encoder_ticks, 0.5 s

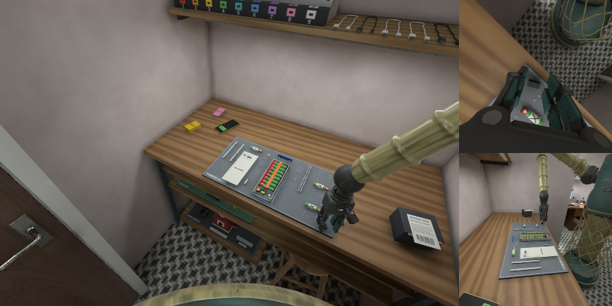R joints 132 41 0 126 -82 -29 -122, 497 -396 63, -11 1 -99, 13 99 0, 38. Torso joints 793. Base. Camera 132 -7 796, 72 -5 -69, -7 -100 0
3548,2518,2051,3477,1118,1715,660,38,793,0,0,2048

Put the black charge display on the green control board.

3513,2506,2055,3467,1093,1738,687,38,793,0,0,2048
